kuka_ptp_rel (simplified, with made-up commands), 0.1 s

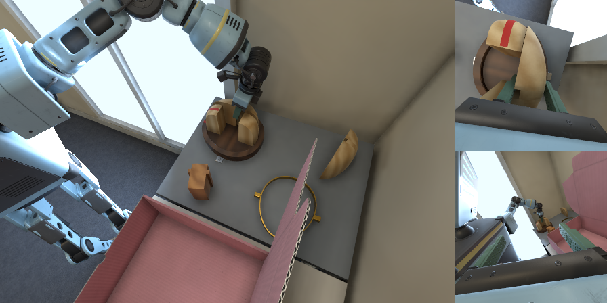R joints 74 33 -22 106 -50 75 -21, 395 -97 1323, -25 97 -7, 95 23 -21, 110. L joints 11 111 -49 74 -48 66 169, 190 729 952, -22 -13 -97, -49 87 0, 52. Torso joints 485. Base. Camera 629 412 1596, -44 25 -86, 58 81 -6

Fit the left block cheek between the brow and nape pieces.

L: PTP_REL {A1 -0.50, A2 -0.27, A3 0.27, A4 0.00, A5 -0.26, A6 -0.27, A7 0.65}
L: GRIP(42.0)
